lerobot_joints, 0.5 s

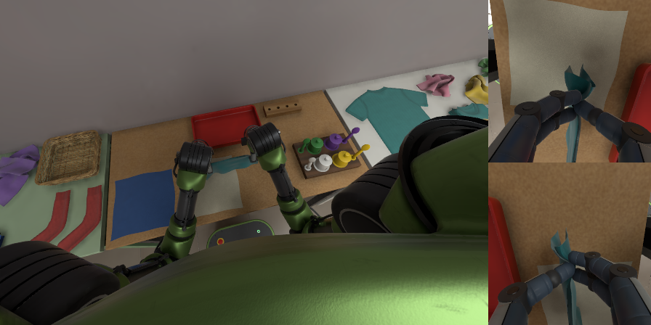R joints -19 -8 140 -12 -93 -166, 402 -131 152, 0 0 -100, -100 -2 0, 0, tips 0 -3 140, 12 7 145, -12 9 144. L joints -35 -4 136 -22 -96 -154, 392 55 151, 0 0 -100, 100 1 0, 0, tips 0 14 141, 12 5 143, -12 2 142. Torso joints 612. Base. Camera 90 -15 795, 40 -10 -91, -25 -97 0
{"right_j1.pos": -19.5, "right_j2.pos": -8.3, "right_j3.pos": 139.7, "right_j4.pos": -11.8, "right_j5.pos": -92.8, "right_j6.pos": -166.1, "right_grip.pos": 0, "right_thumb_x.pos": 0.0, "right_thumb_y.pos": -2.9, "right_thumb_z.pos": 139.7, "right_index_x.pos": 11.5, "right_index_y.pos": 6.9, "right_index_z.pos": 145.1, "right_middle_x.pos": -11.5, "right_middle_y.pos": 8.7, "right_middle_z.pos": 144.4, "left_j1.pos": -34.6, "left_j2.pos": -4.2, "left_j3.pos": 135.6, "left_j4.pos": -21.7, "left_j5.pos": -96.3, "left_j6.pos": -154.4, "left_grip.pos": 0, "left_thumb_x.pos": 0.0, "left_thumb_y.pos": 13.9, "left_thumb_z.pos": 141.2, "left_index_x.pos": 11.5, "left_index_y.pos": 4.9, "left_index_z.pos": 142.9, "left_middle_x.pos": -11.5, "left_middle_y.pos": 1.6, "left_middle_z.pos": 142.3, "t1.pos": 612.0, "forward.pos": 0.0, "left.pos": 0.0, "turn_left.pos": 0.0}

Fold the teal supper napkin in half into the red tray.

{"right_j1.pos": -16.1, "right_j2.pos": -3.2, "right_j3.pos": 134.7, "right_j4.pos": -10.8, "right_j5.pos": -92.3, "right_j6.pos": -167.5, "right_grip.pos": 0, "right_thumb_x.pos": 0.0, "right_thumb_y.pos": 13.8, "right_thumb_z.pos": 130.2, "right_index_x.pos": 11.5, "right_index_y.pos": -14.1, "right_index_z.pos": 134.1, "right_middle_x.pos": -11.5, "right_middle_y.pos": -8.2, "right_middle_z.pos": 136.0, "left_j1.pos": -32.0, "left_j2.pos": 1.0, "left_j3.pos": 130.0, "left_j4.pos": -20.2, "left_j5.pos": -95.1, "left_j6.pos": -156.0, "left_grip.pos": 0, "left_thumb_x.pos": 0.0, "left_thumb_y.pos": -6.3, "left_thumb_z.pos": 131.1, "left_index_x.pos": 11.5, "left_index_y.pos": 21.5, "left_index_z.pos": 132.8, "left_middle_x.pos": -11.5, "left_middle_y.pos": 15.2, "left_middle_z.pos": 134.3, "t1.pos": 612.0, "forward.pos": 0.0, "left.pos": 0.1, "turn_left.pos": 0.0}
